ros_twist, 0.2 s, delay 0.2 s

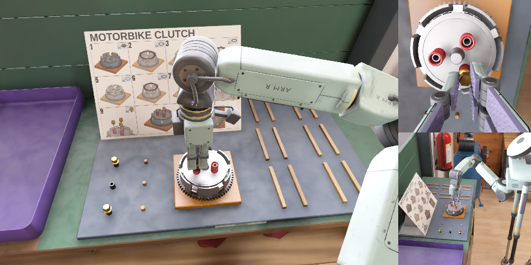R 596 149 117, 0 1 -100, -100 -4 0, 13. Camera 225 178 590, 69 -7 -72, -10 -100 0

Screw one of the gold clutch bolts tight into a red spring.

twist: {linear: {x: 0.000, y: 0.000, z: 0.000}, angular: {x: 0.00, y: 0.02, z: 0.06}}
gripper: {position: 0.028}
